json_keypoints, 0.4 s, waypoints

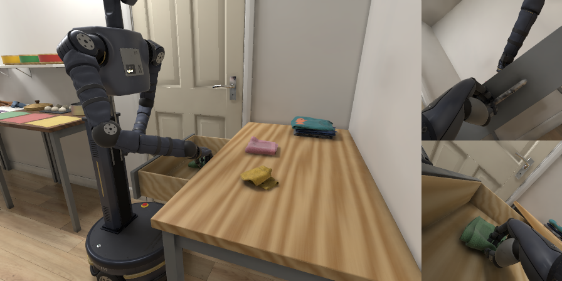R 406 81 688, 0 37 -93, 0 93 37, 9, tips 16 36 124, 21 59 125, 4 60 125, -13 55 122, -28 57 109. L 212 52 705, 81 -8 -58, -58 6 -81, 0, tips 16 -42 122, 19 -57 124, 5 -55 124, -12 -55 121, -28 -58 109. Base. Camera 849 -879 1172, -36 88 -32, 93 37 -2
{"right": {"points": [406.3, 36.8, 799.3, 406.1, 67.2, 682.3, 406.0, 94.3, 693.0], "thumb": [16.1, 35.6, 123.7], "index": [21.0, 59.3, 124.9], "middle": [3.9, 60.0, 124.8], "ring": [-12.6, 55.2, 121.5], "little": [-27.8, 56.7, 108.9]}, "left": {"points": [114.7, 61.6, 775.2, 205.9, 52.2, 697.1, 217.5, 50.9, 713.4], "thumb": [15.9, -41.7, 121.8], "index": [19.3, -56.5, 124.4], "middle": [4.7, -54.6, 124.1], "ring": [-12.0, -55.3, 121.4], "little": [-27.7, -58.3, 109.3]}, "base": [0.0, 0.0, 0.000]}

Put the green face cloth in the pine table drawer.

{"right": {"points": [405.4, 53.1, 799.2, 406.3, 63.8, 678.0, 406.0, 102.6, 688.1], "thumb": [15.0, 27.0, 123.9], "index": [21.1, 66.1, 125.0], "middle": [4.1, 66.9, 124.9], "ring": [-12.6, 63.3, 121.4], "little": [-28.8, 67.1, 108.9]}, "left": {"points": [105.7, 60.8, 778.2, 196.7, 50.8, 700.0, 208.3, 49.5, 716.2], "thumb": [19.1, -66.3, 108.9], "index": [19.6, -41.6, 118.0], "middle": [4.8, -50.0, 121.6], "ring": [-11.6, -51.7, 119.8], "little": [-26.8, -56.7, 108.4]}, "base": [0.1, 0.0, 0.000]}
